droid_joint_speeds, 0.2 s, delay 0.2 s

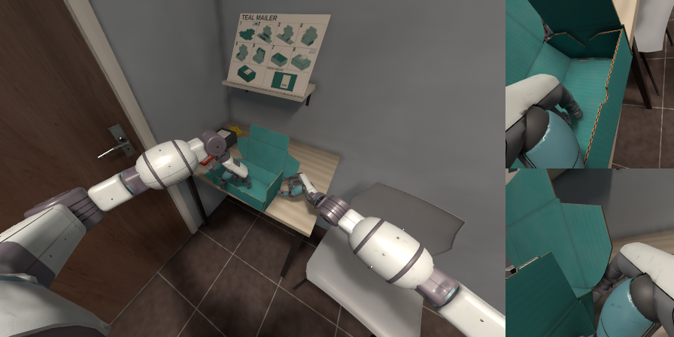R joints 62 39 -64 101 22 -18 90, 730 47 827, 9 83 -54, 99 0 17, 31, tips 20 23 153, 21 95 155, 9 54 92. L joints 63 50 -45 102 71 -75 -29, 667 262 815, -9 22 -97, -43 87 23, 66, tips 22 -5 153, 18 -128 151, 9 -54 89. Torso joints 462. Base. Head 18 44. Camera 203 23 1425, 69 22 -69, 30 -95 0

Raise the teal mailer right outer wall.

[-0.11, -0.01, 0.08, 0.10, -0.09, -0.08, 0.01, 0.75, 0.000, 0.000, 0.000, 0.000, 0.000, 0.000, 0.000, 0.000, 0.000, 0.00, 0.00, 0.00, 0.00, 0.00, 0.00, 0.00, 0.53, 0.000, 0.000, 0.000, 0.000, 0.000, 0.000, 0.000, 0.000, 0.000, 0.000, 0.000, 0.000, 0.00, 0.00, 0.00]
